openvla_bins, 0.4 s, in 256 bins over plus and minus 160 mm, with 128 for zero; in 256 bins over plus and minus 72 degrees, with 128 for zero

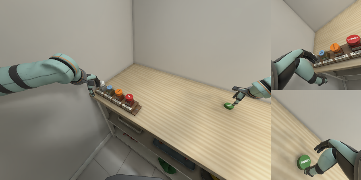R 611 65 553, 1 73 68, 69 -50 53, 59, tips 13 3 104, 18 75 105, 3 75 105. L -205 -1 466, 1 73 68, -6 68 -73, 55, tips 13 -6 105, 18 -74 106, 4 -73 105. Base. Camera 493, -1 -73 -68

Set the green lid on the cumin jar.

128 130 129 128 128 129 187 128 128 128 128 128 128 128 128 128 128 128 128 128 128 128 173 128 128 128 128 128 128 128 128 128 128 128 128
